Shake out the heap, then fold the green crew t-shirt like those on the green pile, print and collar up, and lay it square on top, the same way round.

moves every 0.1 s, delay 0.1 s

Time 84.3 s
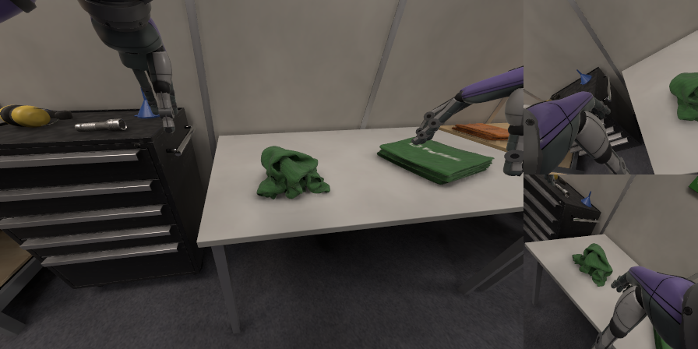C533 R580532313500600500462500592096t515488623i521606624m504606625r487607622e615498223 L459522328500600500538500408096t515512623i521394624m504394625r487393622e417501257 E477533

hold
E490499
E464497
E432493
E407491
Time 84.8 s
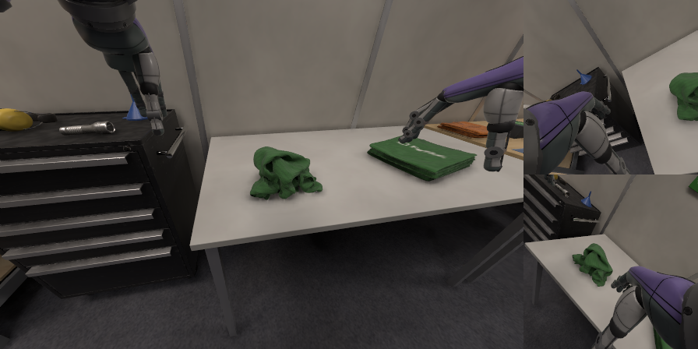C532 R573532318500600500455500589096t515488623i521606624m504606625r487607622e615498231 L451522324500600500545500411096t515512623i521394624m504394625r487393622e415501251 E473532

E401490
E418492
E449495
hold
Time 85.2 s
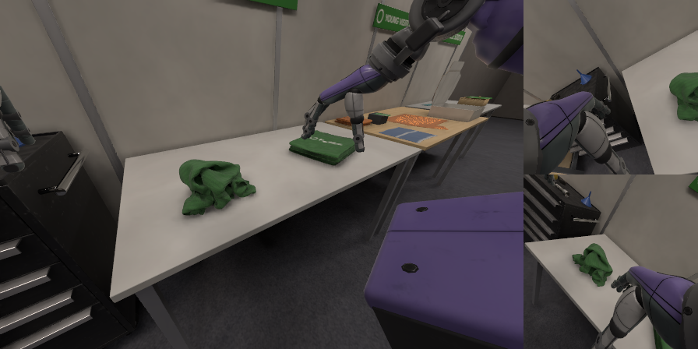C530 R533533339500600500425500566096t515488623i521606624m504606625r487607622e605499274 L418523299500600500575500434096t515512623i521394624m504394625r487393622e412502216 E451530

hold
hold
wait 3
R500499500 L500499500
R500496500e502501503 L500496500e499502503
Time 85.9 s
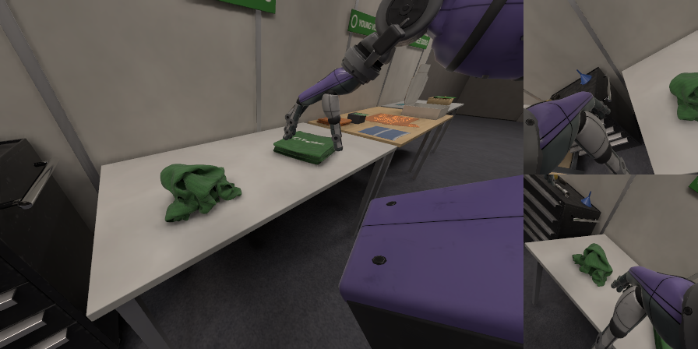C530 R527533341500600500421500562096t515488623i521606624m504606625r487607622e602500279 L414523294500600500579500438096t515512623i521394624m504394625r487393622e412502212 E448530

R501491500e504500506 L501490500e499502505
R501485500e505496507 L501485500e500498506
R500481500e504491507 L501480499e501493506
R500476499e503488508 L500475499e503489506
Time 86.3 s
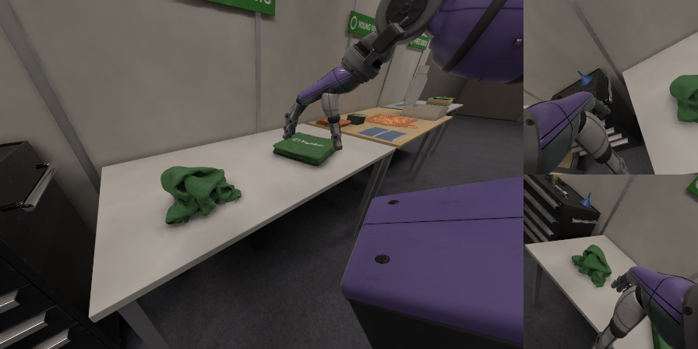C530 R527532341500600500421500562096t515488623i521606624m504606625r487607622e602502282 L414522295500600500579500438096t515512623i521394624m504394625r487393622e412506214 E448530

R500474499500500500500e502487507 L500474500e504487506
R500477500e502486505 L500478500500500501500e503487504
R500480500e502485504 L500480500e503487503
R500481500e502486504 L500481500e503487503
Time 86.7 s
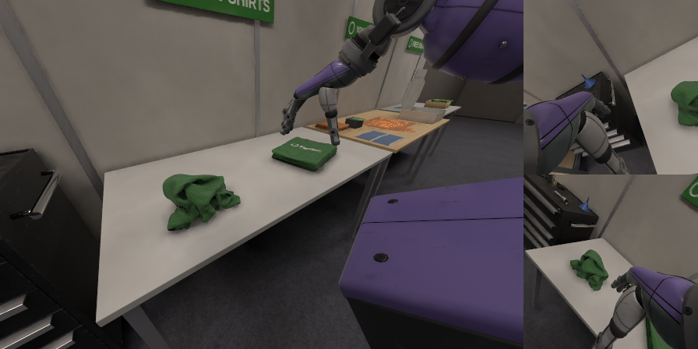C530 R525530342500600500421500562096t515488623i521606624m504606625r487607622e602505287 L412520296499600500579501438096t515512623i521394624m504394625r487393622e412508218 E448530

R500480500e502485504 L500479500e503485503
R500480500e502484504 L500480500e503485502
R500478500e502484504 L500478500e503483502
R500479500500500501500e502484503 L500479500e503484502
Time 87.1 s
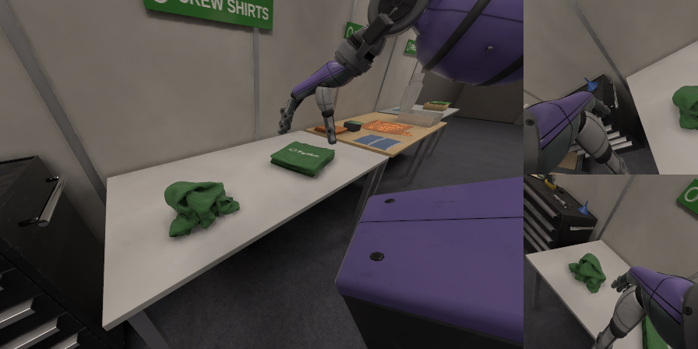C530 R524530343500600500421500562096t515488623i521606624m504606625r487607622e601507289 L411519297499600500579501438096t515512623i521394624m504394625r487393622e411511220 E448530

R500479500e502483503 L501478500e504483502
R500479500e501483504 L501479500e504483502
R500480500e501483504 L500480500501500500500e503484501
R500480500501500500500e502483504 L500480500e503483501
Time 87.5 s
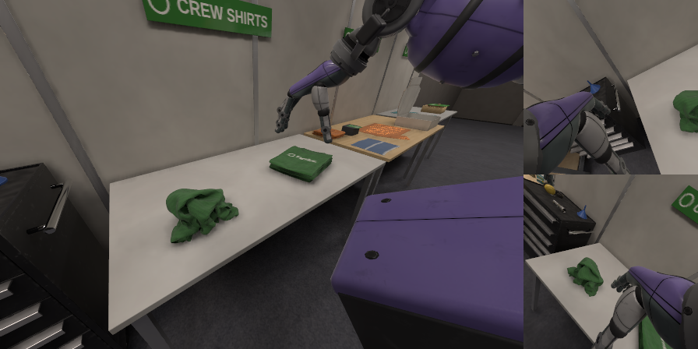C530 R522529344499600500421499562096t515488623i521606624m504606625r487607622e600508292 L409519298499600500579501438096t515512623i521394624m504394625r487393622e411512222 E448530

R500479500e502482504 L500478500e505482501
R500478500e502481504 L500478500e506482502
R500479500e502481505 L500479500e506482502
R500478500e502480505 L500478500e507482501
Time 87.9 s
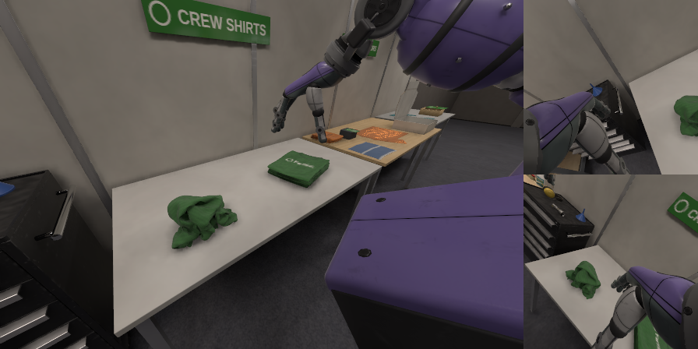C530 R520530346499600501421499562096t515488623i521606624m504606625r487607622e598510296 L407520300500600501579501438096t515512623i521394624m504394625r487393622e411514225 E448530

R500481500e502481506 L499482500e507484501
R499485501e503481505 L499487501e507487500
R499491501499500499500e502486505 L499493502499500500500e506493502
R499498501 L499500501e504502505
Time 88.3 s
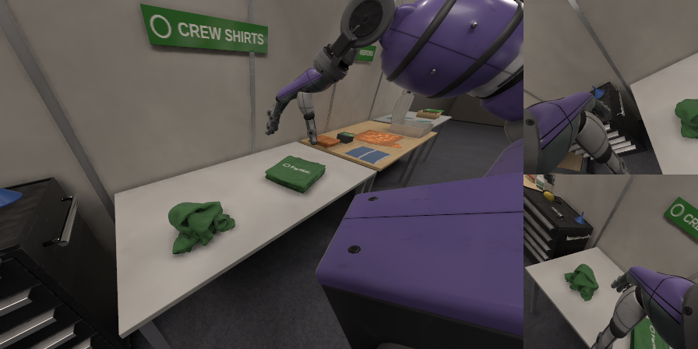C530 R516534350499600501421499562096t515488623i521606624m504606625r487607622e595513302 L403523303499600501579501438096t515512623i521394624m504394625r487393622e410520228 E448530

R499501501 L499504501
L500499500500500500500
R500498499
hold
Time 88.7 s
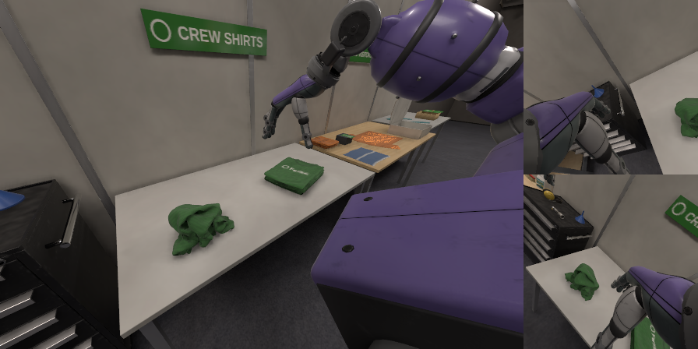C530 R515535350500600500421500562096t515488623i521606624m504606625r487607622e595514302 L402526304500600500579500438096t515512623i521394624m504394625r487393622e410522229 E448530

hold
B502498499
B506494496
B511489493
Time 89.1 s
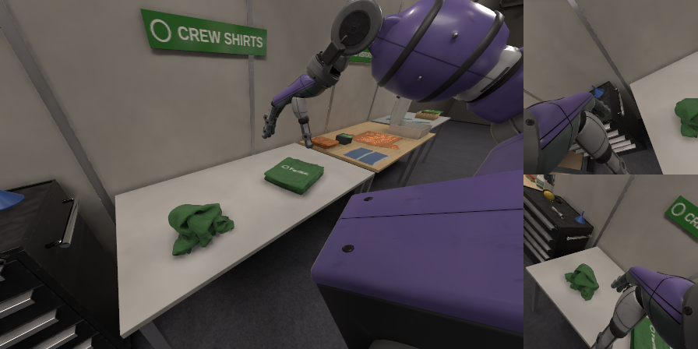C530 R515535350500600500421500562096t515488623i521606624m504606625r487607622e595514303 L402525304500600500579500438096t515512623i521394624m504394625r487393622e410522230 E448530

B516484490
B521479486
B525474483
B529471481
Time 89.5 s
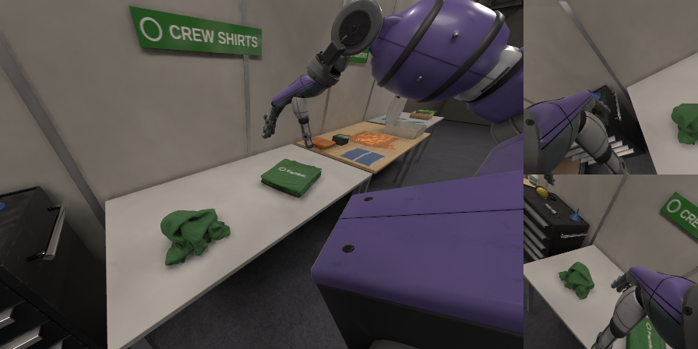C530 R515535350500600500421500562096t515488623i521606624m504606625r487607622e595514303 L402525304500600500579500438096t515512623i521394624m504394625r487393622e410522230 E448530

B532468480
B534465478
B536462477
B537462476
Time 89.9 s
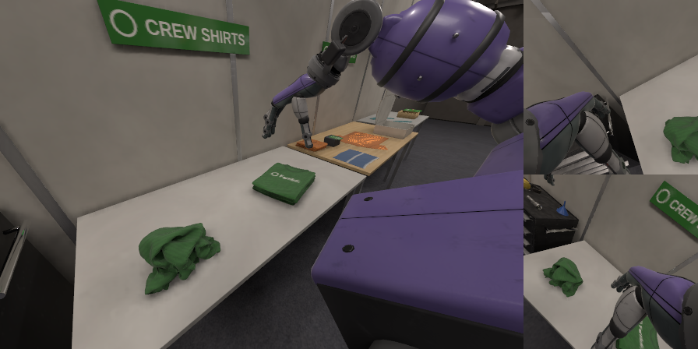C530 R515535350500600500421500562096t515488623i521606624m504606625r487607622e595514305 L402525304500600500579500438096t515512623i521394624m504394625r487393622e410522234 E448530

B537462476
B537462475
B536462476
B534464477
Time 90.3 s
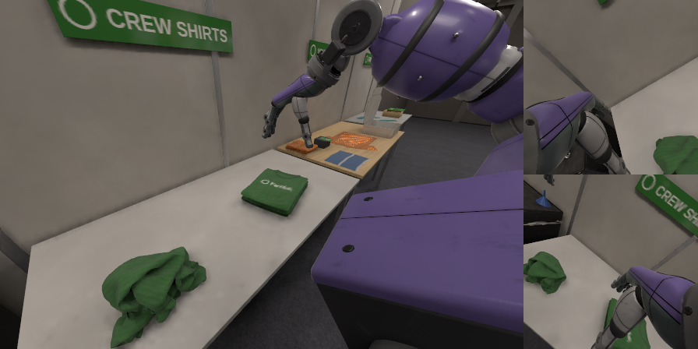C530 R515535350500600500421500562096t515488623i521606624m504606625r487607622e595514302 L402525304500600500579500438096t515512623i521394624m504394625r487393622e410522230 E448530

B532467479
B529471481
B526474483
B521478486
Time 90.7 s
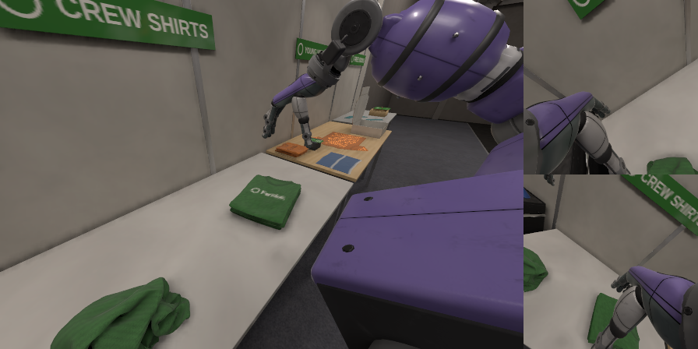C530 R515535350500600500421500562096t515488623i521606624m504606625r487607622e595514302 L402525304500600500579500438096t515512623i521394624m504394625r487393622e410522229 E448530

B518482489
B513487492
B508492495
hold
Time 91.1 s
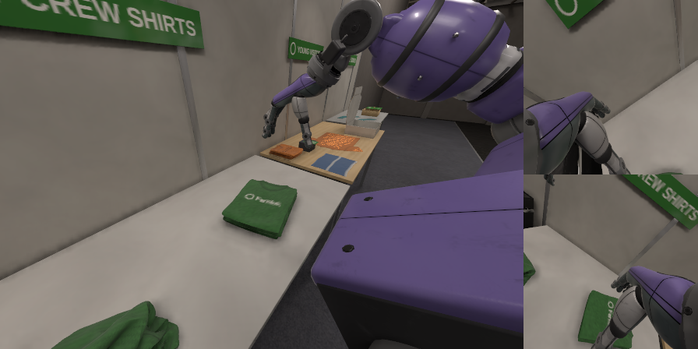C530 R515535350500600500421500562096t515488623i521606624m504606625r487607622e595514302 L402525304500600500579500438096t515512623i521394624m504394625r487393622e410522229 E448530

hold
hold
hold
hold
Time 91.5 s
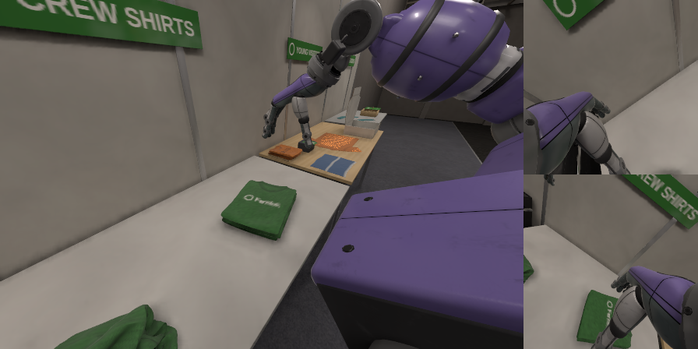C530 R515535350500600500421500562096t515488623i521606624m504606625r487607622e595514303 L402525304500600500579500438096t515512623i521394624m504394625r487393622e410522230 E448530

hold
hold
hold
E510504
E534515
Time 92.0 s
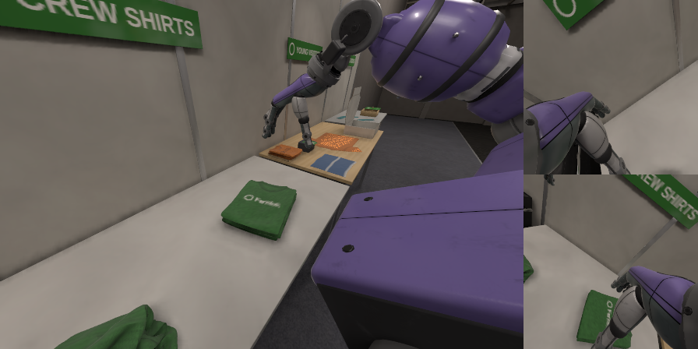C530 R515535350500600500421500562096t515488623i521606624m504606625r487607622e595514302 L402525304500600500579500438096t515512623i521394624m504394625r487393622e410522229 E448530

E568530
E599543
E618551
E619551
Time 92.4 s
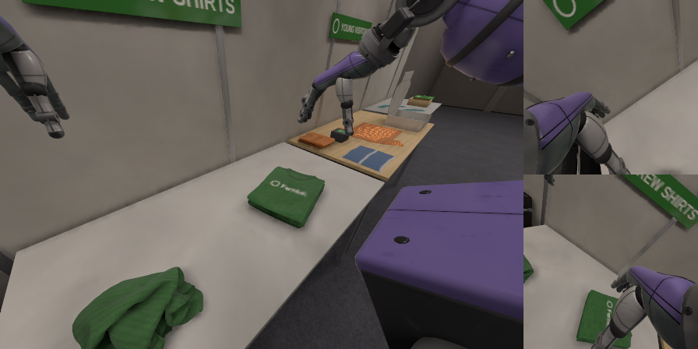C537 R550532341500600500443500582096t515488623i521606624m504606625r487607622e613511273 L429522329500600500558500418096t515512623i521394624m504394625r487393622e415519256 E465537

E602544
E569529
hold
hold
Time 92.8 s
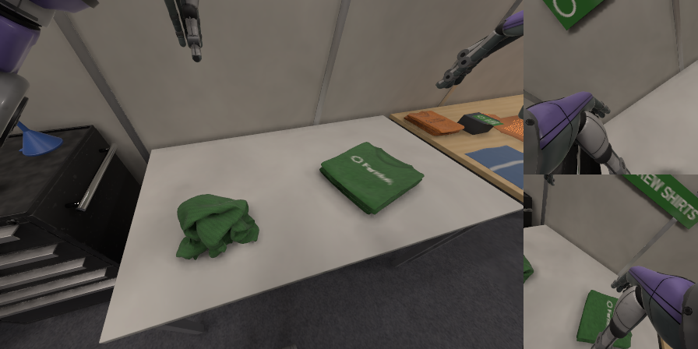C547 R590528315500600500478500598096t515488623i521606624m504606625r487607622e622507228 L473518350500600500522500403096t515512623i521394624m504394625r487393622e432515287 E487547

hold
hold
hold
hold
R492506507 L492507496e487503497
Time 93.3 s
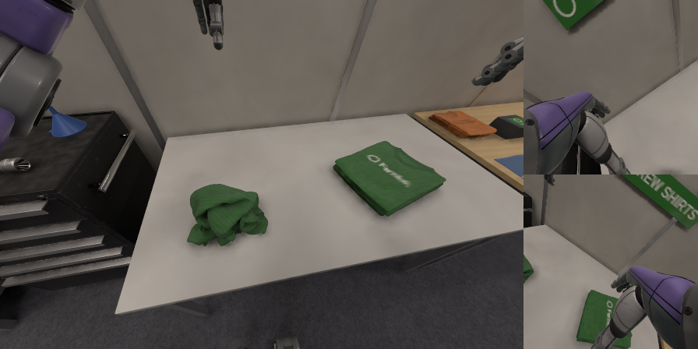C548 R594528311500600500483500599096t515488623i521606624m504606625r487607622e622507222 L479518352500600500517500402096t515512623i521394624m504394625r487393622e436514291 E490548

R483513514 L483515491e473506494
R474520521 L474524488e460508488
R468525526 L469529484e453506482
R466527527 L468530482e453504478
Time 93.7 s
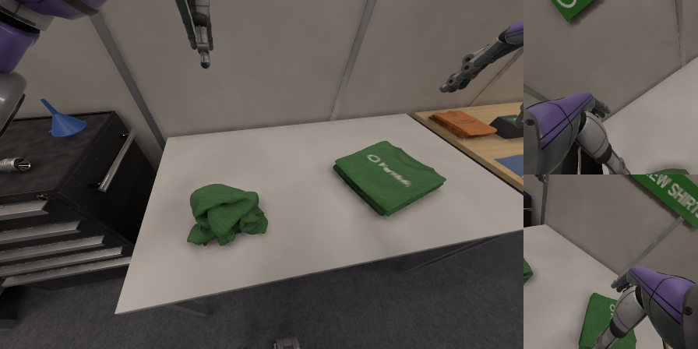C548 R584535319500600500483500599096t515488623i521606624m504606625r487607622e623508232 L470527347500600501517501402096t515512623i521394624m504394625r487393622e420517286 E490548

R466529525 L470534482e458510478
R469526519 L474530484
R474523515e497504525 L478526485
R474524513e493486518 L479527485
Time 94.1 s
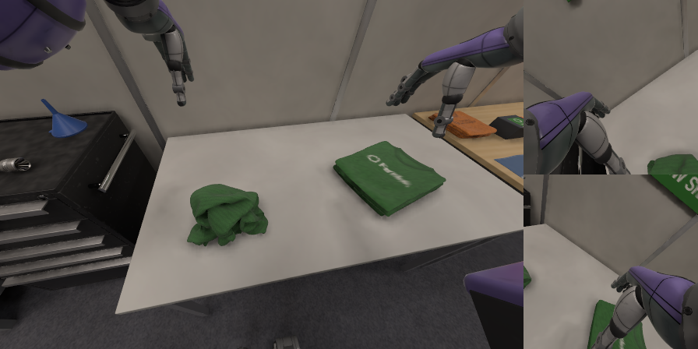C548 R573545327500600500483500599096t515488623i521606624m504606625r487607622e623514245 L459538340500600500517500402096t515512623i521394624m504394625r487393622e408521279 E490548

R471526511 L478530483
R469529507 L477533483
R468532502 L477536482
R468532497 L479536482
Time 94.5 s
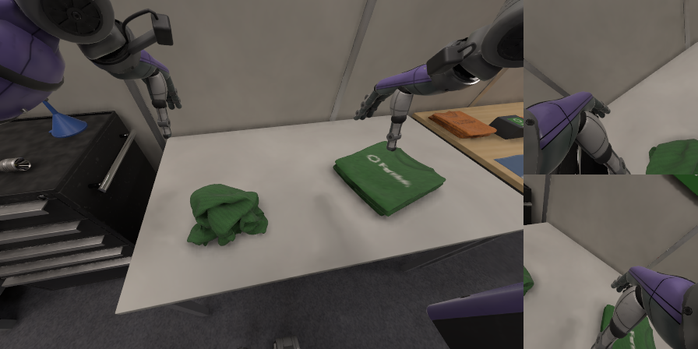C548 R560557331500600500483500599096t515488623i521606624m504606625r487607622e619505253 L450552333500600500517500402096t515512623i521394624m504394625r487393622e397530271 E490548

R469533495 L481537481
R470533494 L482538481
R469534494 L482538481
R469535494 L483538481
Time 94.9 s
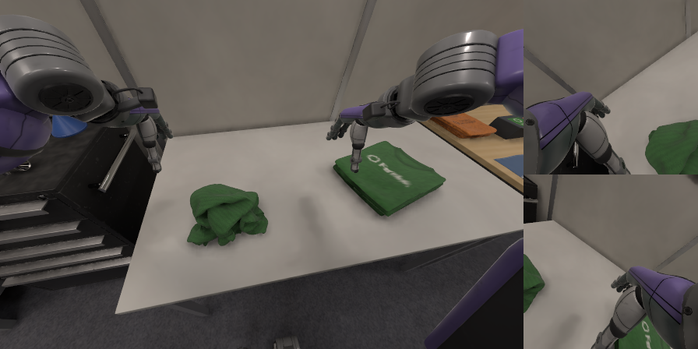C548 R547571329500600500483500599096t515488623i521606624m504606625r487607622e612498264 L442568325500600500517500402096t515512623i521394624m504394625r487393622e388538259 E490548

R470535495 L484538481
R470535495 L485539480
R469536494 L486540480
R468537494 L487541480
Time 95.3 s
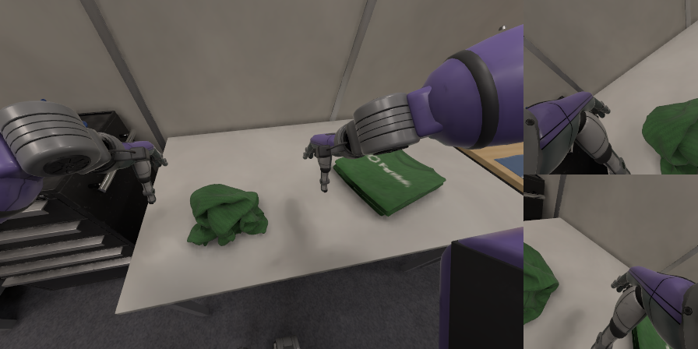C548 R534586327500600500483500599096t515488623i521606624m504606625r487607622e601498280 L435585317500600500517500402096t515512623i521394624m504394625r487393622e382544246 E490548

R468537495e469525538 L489541480
R471534495e477535531 L491538482e498504485
R478528495e485534522 L493531485e496503483
R487517497e492522512 L496517491
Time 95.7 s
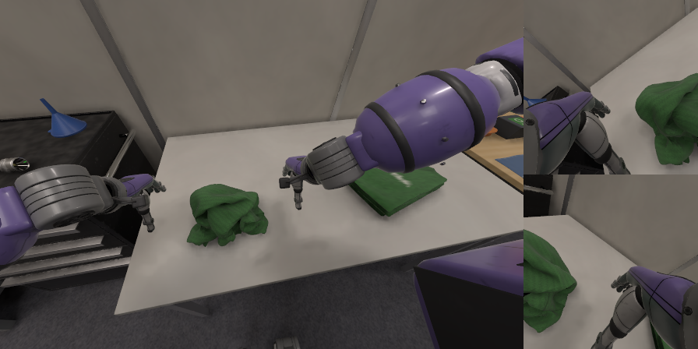C548 R520602323500600500483500599096t515488623i521606624m504606625r487607622e587511298 L430602307500600500517500402096t515512623i521394624m504394625r487393622e378547233 E490548

R493507499e493507506 L499507495
Re499503502 L500505498
hold
hold
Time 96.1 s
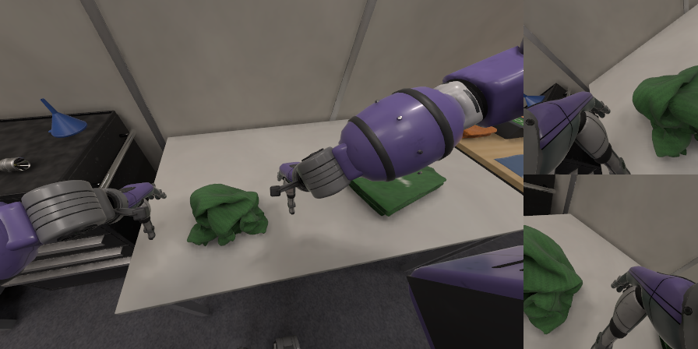C548 R518605324500600500483500599096t515488623i521606624m504606625r487607622e585514300 L430605307500600500517500402096t515512623i521394624m504394625r487393622e378548232 E490548

hold
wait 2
R502499501
R505498502500500499500
R510497504501500498500
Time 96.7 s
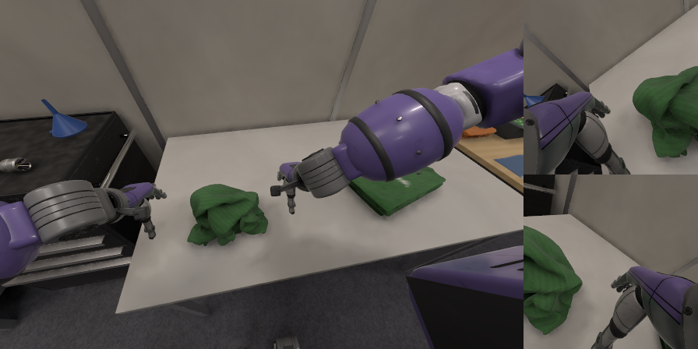C548 R518605324500600500483500599096t515488623i521606624m504606625r487607622e585514300 L430605307500600500517500402096t515512623i521394624m504394625r487393622e378548232 E490548

R516495506502500497500e508492493
R522493508502500496500e511488490
R527491510503500495500e515488487
R531489509503500495500e519490483
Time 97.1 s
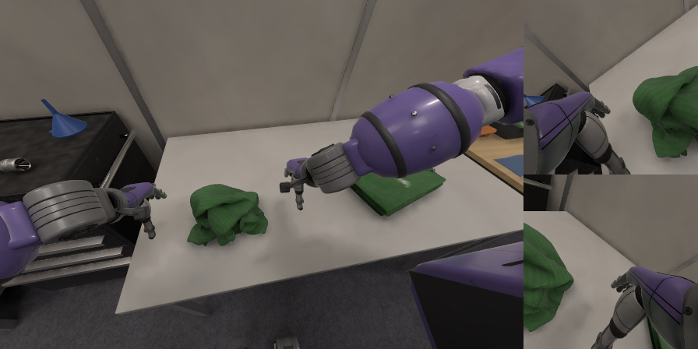C548 R525602326504600502483498599096t515488623i521606624m504606625r487607622e589511296 L430605307500600500517500402096t515512623i521394624m504394625r487393622e378548232 E490548

R536487509503501495500e521487478
R539488508503501495500e522488476
R540488505503501494500e526494473
R540484503503501495500e526493469
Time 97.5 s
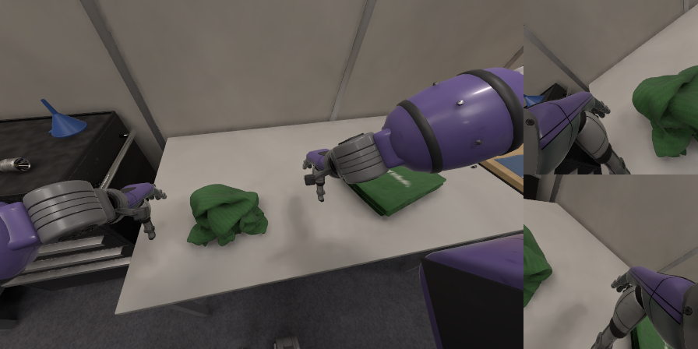C548 R542597331512599507483495598096t515488623i521606624m504606625r487607622e601505284 L430604307500600500517500402096t515512623i521394624m504394625r487393622e378547231 E490548

R538490499501500496500e526497468
R536492497501500498500e527503465
R530494494501500499500
R525497492501500500500
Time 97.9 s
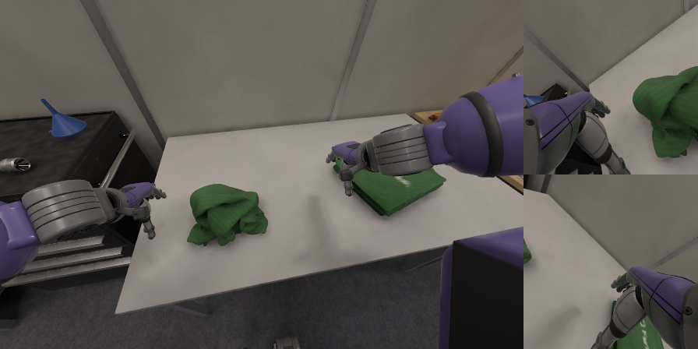C548 R558592330516598510483493598096t515488623i521606624m504606625r487607622e613506270 L430605307500600500517500402096t515512623i521394624m504394625r487393622e378548232 E490548

R521501491501501502500
R516505491501503504500e522530469
R511510492500505505500e518538474
R507514494499507506500e512543479
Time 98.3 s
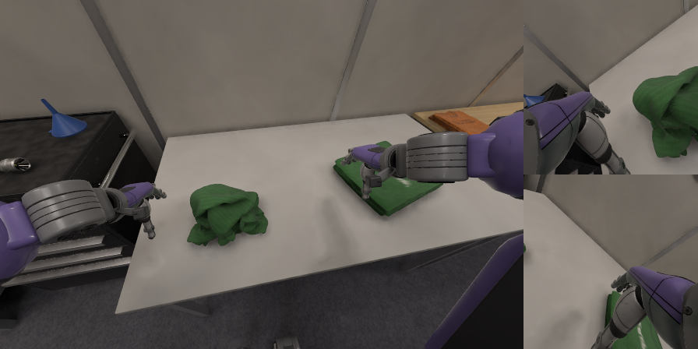C548 R566593327513599511485491598096t515488623i521606624m504606625r487607622e620515259 L430605307500600500517500402096t515512623i521394624m504394625r487393622e378548232 E490548

R500519494498509507500e508549487
R491520495497510508500e502552493
R482522496496509508500e496551503
R472520497496506507500e491549510
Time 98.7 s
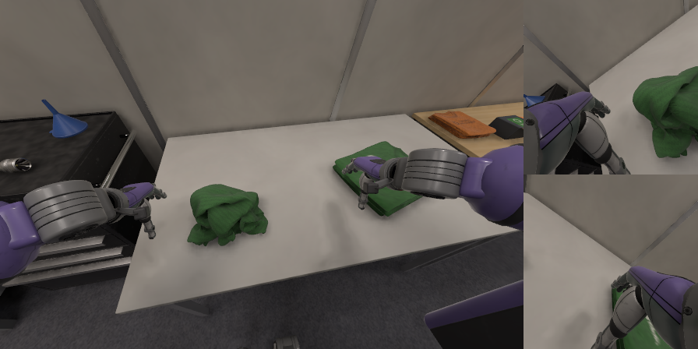C548 R565600324503600507498493600096t515488623i521606624m504606625r487607622e624535253 L430605307500600500517500402096t515512623i521394624m504394625r487393622e378548232 E490548

R463515499496503506500e485547517
R458515498495500505500e481542523
R455509499496498504500e478534527
R454505499497496502500e475528530
